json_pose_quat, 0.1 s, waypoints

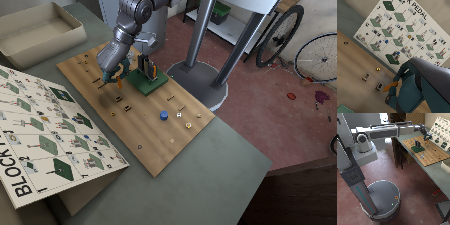R 784 -76 903, 0 1 -100, 98 -18 0, 0, tips 18 35 104, 19 60 104, 6 32 73, -8 28 67, -17 31 59. Base. Camera 1005 237 1325, -46 -21 -86, -57 82 11
{"arm": {"position": [0.784, -0.076, 0.903], "rotation": [0.002, -0.767, -0.642, -0.003], "gripper": 0.000, "thumb": [0.018, 0.035, 0.104], "index": [0.019, 0.060, 0.104], "middle": [0.006, 0.032, 0.073], "ring": [-0.008, 0.028, 0.067], "little": [-0.017, 0.031, 0.059]}, "base": [0.000, 0.000, 0.000]}

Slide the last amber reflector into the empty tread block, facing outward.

{"arm": {"position": [0.727, -0.083, 0.947], "rotation": [-0.002, -0.772, -0.635, -0.002], "thumb": [0.018, 0.037, 0.102], "index": [0.020, 0.056, 0.102], "middle": [0.006, 0.032, 0.072], "ring": [-0.008, 0.028, 0.065], "little": [-0.016, 0.031, 0.060]}}
